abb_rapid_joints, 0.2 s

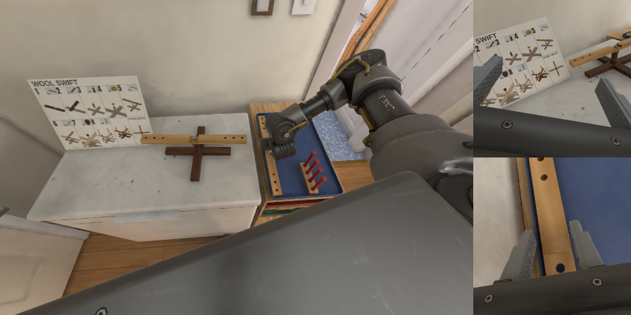R joints 85 35 -126 121 -68 -68 15, 519 -310 900, 69 -19 -69, -27 -96 0, 41. L joints -25 48 56 116 -58 29 -144, 410 480 1144, 77 -63 -8, -61 -68 -41, 110. Torso joints 802. Base. Head -19 57. Camera 116 -22 1485, 52 -18 -84, -32 -95 0
T_ROB_R: MoveAbsJ [85.5,34.8,-126.3,120.9,-68.4,-67.7,14.9], vmax, fine, tool0;
T_ROB_R: g_MoveTo 40.6;
T_ROB_L: MoveAbsJ [-24.9,48.2,56.2,115.8,-57.5,28.9,-144.4], vmax, fine, tool0;
T_ROB_L: g_MoveTo 110.0;
Set_torso [802.0];
Set_base [0.0,0.0,0.0];
Set_head [-18.7,56.9];

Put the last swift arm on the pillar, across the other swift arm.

T_ROB_R: MoveAbsJ [84.7,35.7,-125.9,120.0,-65.1,-68.0,10.8], vmax, fine, tool0;
T_ROB_L: MoveAbsJ [-25.0,48.2,56.2,115.7,-57.5,29.0,-144.5], vmax, fine, tool0;
